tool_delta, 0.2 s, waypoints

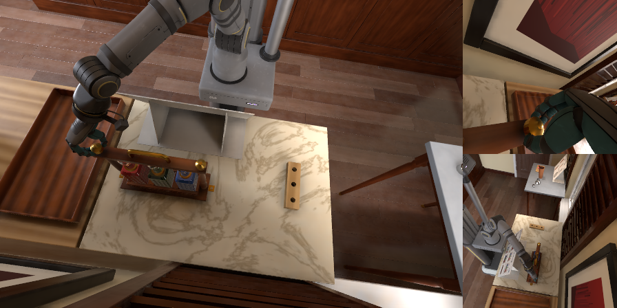R -312 546 235, 2 100 0, -83 2 -55, 21, tips 12 21 104, 21 55 105, 5 55 105. Base. Camera 802, 7 92 39, 100 -8 0

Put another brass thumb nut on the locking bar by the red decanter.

R500500499497499567486t502510498i499494498m500495498 B500500500
